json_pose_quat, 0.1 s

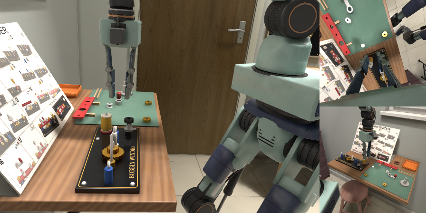R 446 -160 917, 0 1 -100, -85 53 0, 30. Base. Camera 689 492 1137, -46 -81 -35, -88 47 7
{"arm": {"position": [0.446, -0.160, 0.917], "rotation": [0.004, -0.484, 0.875, 0.003], "gripper": 0.030}, "base": [0.000, 0.000, 0.000]}

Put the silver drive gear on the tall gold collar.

{"arm": {"position": [0.424, -0.209, 0.918], "rotation": [0.000, -0.468, 0.884, 0.001]}}
